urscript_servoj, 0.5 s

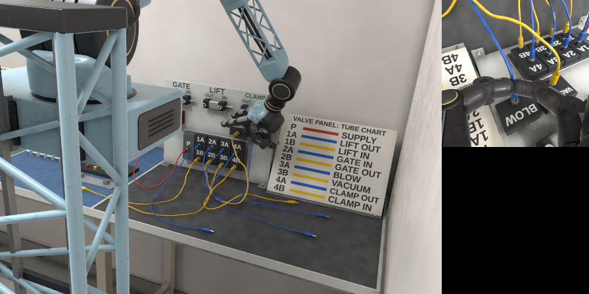R joints -6 65 -30 93 -84 -50 16, 847 -69 1054, 39 39 -83, 10 88 46, 0, tips 0 -14 159, 30 114 166, 0 5 162, -30 114 165. Torso joints 828. Camera -487 -442 1528, 88 33 -34, 37 -93 6
servoj([-0.1122, 1.1394, -0.5195, 1.6243, -1.4675, -0.8737, 0.2710])
rq_move(255)
set_thumb([0.000, -0.014, 0.159])
set_index([0.030, 0.114, 0.166])
set_middle([0.000, 0.005, 0.162])
set_ring([-0.030, 0.114, 0.165])
set_torso([0.828])

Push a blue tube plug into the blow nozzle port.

servoj([-0.1050, 1.1513, -0.5179, 1.5931, -1.4781, -0.8810, 0.2943])
set_thumb([0.000, -0.009, 0.156])
set_index([0.030, 0.117, 0.164])
set_middle([0.000, -0.004, 0.156])
set_ring([-0.030, 0.111, 0.168])
